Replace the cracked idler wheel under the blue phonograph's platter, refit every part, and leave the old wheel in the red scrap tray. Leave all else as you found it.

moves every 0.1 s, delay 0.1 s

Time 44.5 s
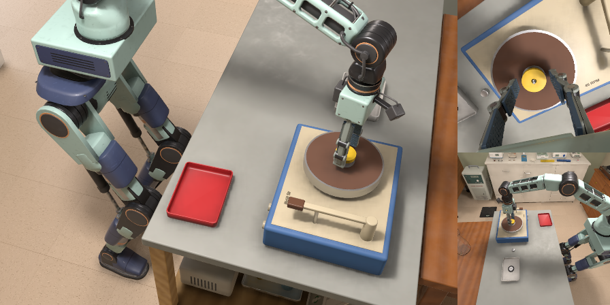C548 R568723451500600500448500415062e497633499

R500500500500500500478
hold
hold
hold
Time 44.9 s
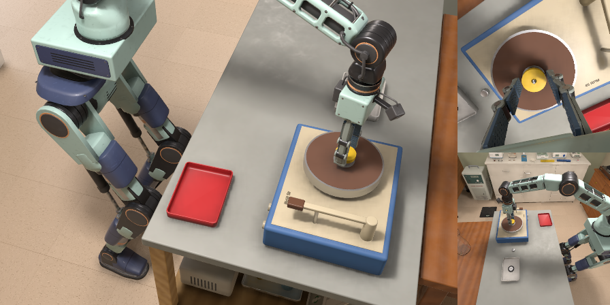C548 R568723451500600500448500415046e497633499

hold
hold
R500500500500500500495
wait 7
R500500499
hold
hold
hold
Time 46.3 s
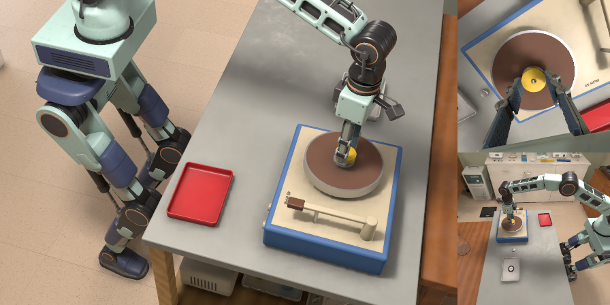C548 R568723451500600500448500415044e497633499

R500492500
R500483500
R496475501
R489475500
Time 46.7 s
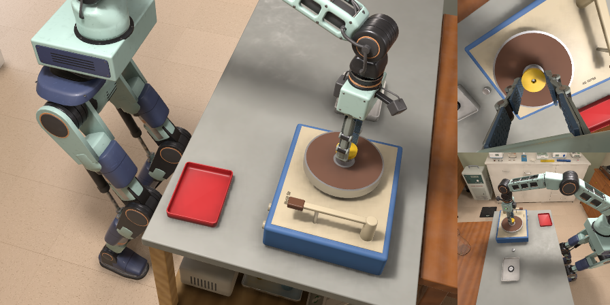C548 R567719451500600500448500415044e496632499

R474483500
R459494501
R452505502
R451513501
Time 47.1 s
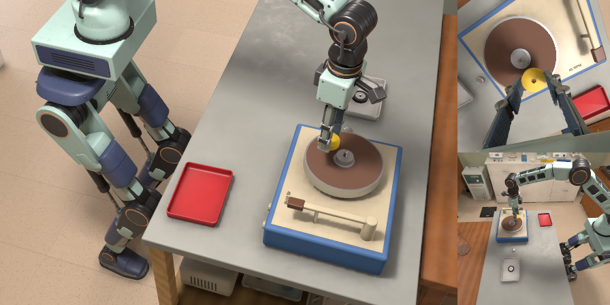C548 R554713452500600500448500415044e488618501

R452520501
R454524501
R457529501
R461532501
